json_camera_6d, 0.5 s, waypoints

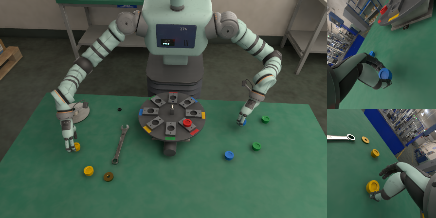R -373 143 964, 0 71 70, 11 70 -71, 51, tips 12 7 104, 18 71 105, 3 71 105. L 354 54 1042, 1 71 71, 61 -56 56, 29, tips 13 -17 104, 18 -58 105, 3 -58 105. Base. Camera 822, -1 -71 -70
{"right": {"position": [-0.373, 0.143, 0.964], "rotation": [0.994, -0.077, 0.074, 0.106, 0.700, -0.706], "gripper": 0.051, "thumb": [0.012, 0.007, 0.104], "index": [0.018, 0.071, 0.105], "middle": [0.003, 0.071, 0.105]}, "left": {"position": [0.354, 0.054, 1.042], "rotation": [-0.791, -0.427, 0.437, 0.611, -0.563, 0.556], "gripper": 0.029, "thumb": [0.013, -0.017, 0.104], "index": [0.018, -0.058, 0.105], "middle": [0.003, -0.058, 0.105]}, "base": [0.000, 0.000, 0.000]}

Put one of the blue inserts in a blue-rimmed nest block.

{"right": {"position": [-0.373, 0.143, 0.965], "rotation": [0.994, -0.078, 0.073, 0.106, 0.700, -0.707], "gripper": 0.051, "thumb": [0.012, 0.006, 0.104], "index": [0.018, 0.071, 0.105], "middle": [0.003, 0.071, 0.105]}, "left": {"position": [0.186, -0.035, 1.024], "rotation": [-0.322, -0.668, 0.671, 0.947, -0.232, 0.224], "gripper": 0.014, "thumb": [0.015, -0.037, 0.099], "index": [0.017, -0.043, 0.101], "middle": [0.004, -0.051, 0.102]}, "base": [0.000, 0.000, 0.000]}
